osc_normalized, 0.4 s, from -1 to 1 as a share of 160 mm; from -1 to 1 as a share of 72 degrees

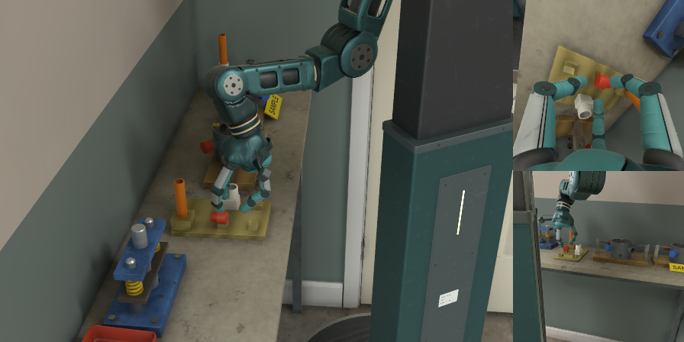R 38 386 73, 9 29 -95, 50 81 29, 41, tips 0 -29 152, 25 15 152, -25 14 152. Base. Camera -1032 758 812, 80 -32 -51, -39 -92 -3

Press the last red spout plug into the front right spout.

[0.012, 0.027, -0.160, -0.002, -0.007, 0.005, 0.43, 0.000, 0.000, 0.000, 0.000, 0.000, 0.000, 0.000, 0.000, 0.000, 0.000, 0.000, 0.000]
